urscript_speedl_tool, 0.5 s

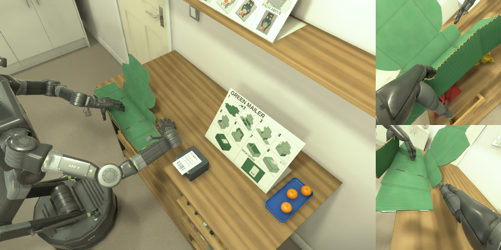R -131 1095 804, -18 97 15, -11 -17 98, 29, tips 55 104 74, 27 144 96, 5 153 102, -18 145 97, -40 123 85. L -428 1110 986, 19 98 8, -89 20 -41, 96, tips 15 12 123, 21 -106 124, 3 -108 124, -12 -106 121, -27 -101 104. Base. Camera 1932, 0 78 63, 100 0 0

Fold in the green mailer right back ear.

speedl(in_tool([0.035, 0.084, 0.055, 0.00, 0.00, 0.00]), a=5) # right
rq_move(179) # right
set_thumb([0.000, 0.000, 0.000]) # right
set_index([0.000, 0.000, 0.000]) # right
set_middle([0.000, 0.000, 0.000]) # right
set_ring([0.000, 0.000, 0.000]) # right
set_little([0.000, 0.000, 0.000]) # right
speedl(in_tool([-0.001, -0.001, -0.015, -0.31, 0.01, 0.00]), a=5) # left
rq_move(0) # left
set_thumb([0.000, 0.000, 0.000]) # left
set_index([0.000, -0.002, 0.000]) # left
set_middle([0.002, 0.001, 0.002]) # left
set_ring([0.000, 0.000, 0.000]) # left
set_little([0.000, 0.000, 0.000]) # left
set_base([0.000, 0.000, 0.000])
